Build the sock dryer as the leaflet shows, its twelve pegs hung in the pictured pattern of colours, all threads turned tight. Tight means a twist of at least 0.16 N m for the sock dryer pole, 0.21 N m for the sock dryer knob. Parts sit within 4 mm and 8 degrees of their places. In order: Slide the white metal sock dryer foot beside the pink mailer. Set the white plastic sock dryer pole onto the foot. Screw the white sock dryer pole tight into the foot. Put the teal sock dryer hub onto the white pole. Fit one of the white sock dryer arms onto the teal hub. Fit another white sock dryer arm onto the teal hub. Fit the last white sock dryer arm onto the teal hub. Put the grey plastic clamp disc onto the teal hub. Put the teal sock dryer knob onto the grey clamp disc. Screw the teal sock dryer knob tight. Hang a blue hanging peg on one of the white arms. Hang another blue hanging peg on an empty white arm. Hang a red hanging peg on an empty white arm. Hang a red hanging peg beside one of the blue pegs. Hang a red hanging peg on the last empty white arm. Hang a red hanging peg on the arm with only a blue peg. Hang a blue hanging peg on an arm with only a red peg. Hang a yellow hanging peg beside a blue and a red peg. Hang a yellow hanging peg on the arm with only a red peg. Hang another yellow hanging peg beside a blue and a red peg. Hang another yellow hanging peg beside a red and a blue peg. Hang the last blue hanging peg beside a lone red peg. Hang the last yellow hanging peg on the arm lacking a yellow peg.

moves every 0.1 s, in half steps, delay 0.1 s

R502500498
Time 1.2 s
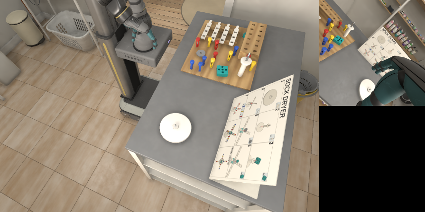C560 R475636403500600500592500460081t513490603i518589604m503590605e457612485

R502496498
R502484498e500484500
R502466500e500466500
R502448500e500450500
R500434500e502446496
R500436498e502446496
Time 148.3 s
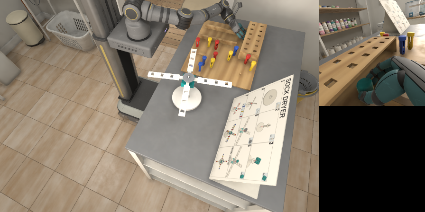C560 R614711490580557483479500402027t513519605i518559606m503557605e520669478

R500502498t500512497
Rt500512498i500490498m500496500
hold
Rt500512497
Rm500498499
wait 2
R496490500
R492478501
R483466506
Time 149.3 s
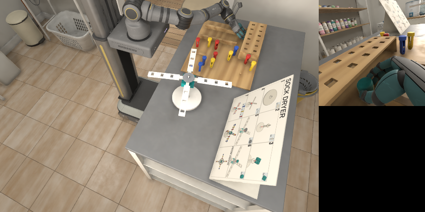C560 R614710490580558483479500402025t513521604i518559605m504557605e520669478

R473460510
R469460511
R469464509
R479476508
hold
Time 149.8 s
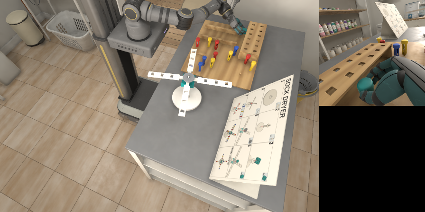C560 R609703492580558483479500402025t512521604i518559605m503557605e520666473

hold
Rt503512497
hold
hold
R495474493500498500500e501476486
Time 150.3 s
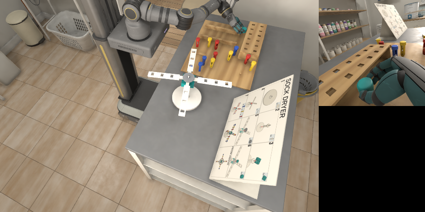C560 R608702492580558483479500402025t513521604i518559605m503557605e520665473

R489450485500496502500e499458468
R468434457499488506500e484448418
R445438426499478512500e459458376
R425444403498472516500
R416448392498468518500
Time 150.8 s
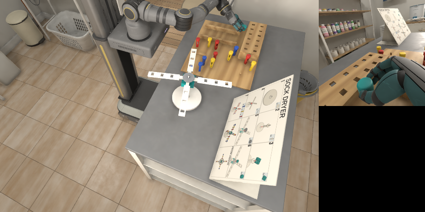C560 R603693486579561489487499401025t513521604i518559605m503557605e518658462

R412450389498466516500
R412452389498464516500e370460365
R412450391499464514500e353468380
R412450391499464512500e339476398
R412448391499464510500e325476417
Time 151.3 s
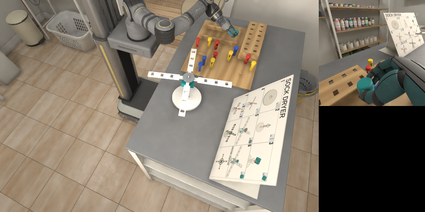C560 R585683464572569507511498401025t513521604i518559605m503557605e495650432

R414450389501464508500e317482439
R414452391501462506500e311494460
R416452392504462504500
R414452391504462502500
R416452392504462502500
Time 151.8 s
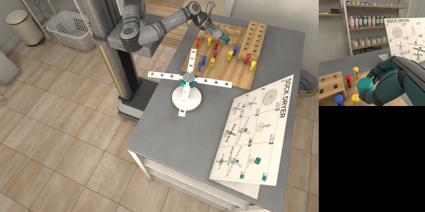C560 R567673442564572526537500407025t513521604i518559605m503557605e459647420

R414454389504462500500e365514529
R414456389504462498500e391530532
R414460387507462495500e417550528
R414464387507462493500e446558523
R412478387509462493500e468566517
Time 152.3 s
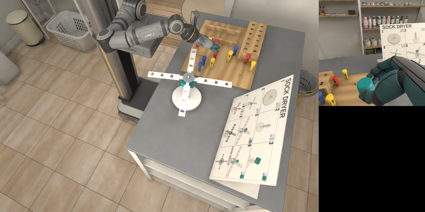C560 R549664420555571544560503420025t513521604i518559605m503557605e431651424

R412482389509460493500e491562509
R412492389509460491500
R412496389509460489500t501512497i499489497m500498500e519520494
R414500389511464487500e529502487
R418502394511466487500e544496482
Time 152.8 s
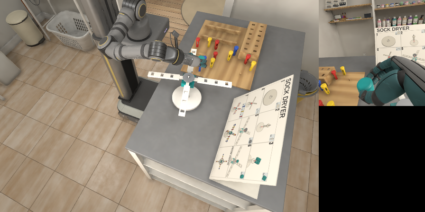C560 R530661397545564563580503440025t513521604i518559605m503557605e429662426

R435512418509474489500
R455522444505480492500
R479522472
R491514489
hold
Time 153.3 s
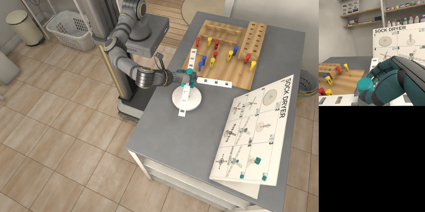C560 R519664383539557572588500453025t513521604i518559605m503557605e436662423

hold
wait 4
R504500500
hold
hold
hold
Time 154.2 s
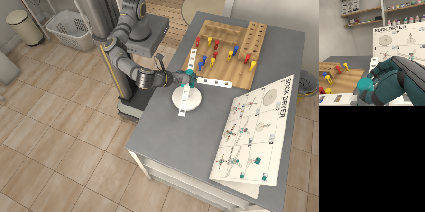C560 R519664383538558572588500453025t513521604i518559605m503557605e436662423

hold
R502504500500500502500
R502510498
R502514498
R502514500498500502500
hold
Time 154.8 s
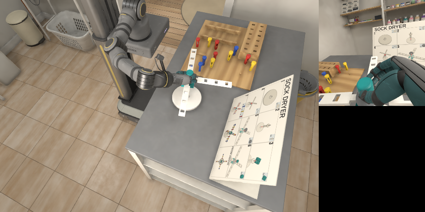C560 R519665383538558572588500453025t514521604i518559605m503557605e436662423

hold
R500508500t498511497
R500504500
hold
hold
R502498500
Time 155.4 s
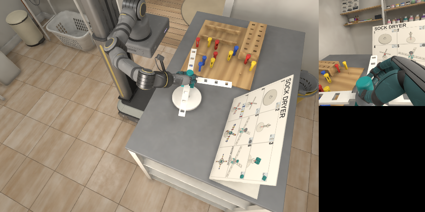C560 R519666383538559571588500453023t515522604i518560605m503556605e436662423

R502492500
hold
hold
R500496500t500506499i499491498m501500500
hold
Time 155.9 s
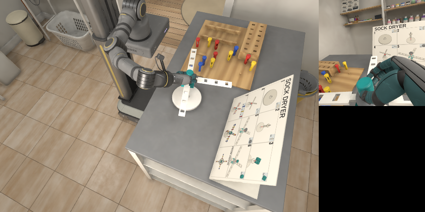C560 R519665383538559571588501453023t512522604i518559605m503556605e436662423

hold
Rt501508499i500492498
R500502500502500496500
R496504498507500489500
R494508497507500487500
